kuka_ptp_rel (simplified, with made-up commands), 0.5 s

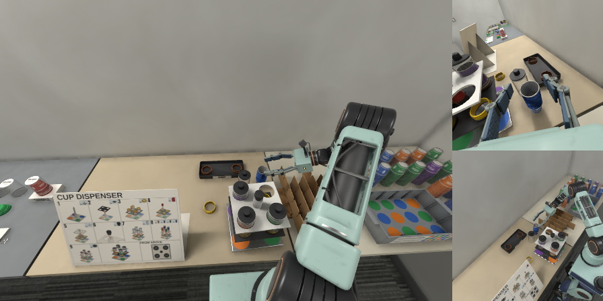R joints 35 62 -5 83 60 85 29, 529 -99 155, 21 88 -43, 97 -23 1, 76. Torso joints 413. Base. Camera 2 131 773, 72 -4 -69, -6 -100 0

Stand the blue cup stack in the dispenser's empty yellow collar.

PTP_REL {A1 -0.25, A2 0.50, A3 0.17, A4 0.00, A5 0.24, A6 -0.53, A7 -0.25}
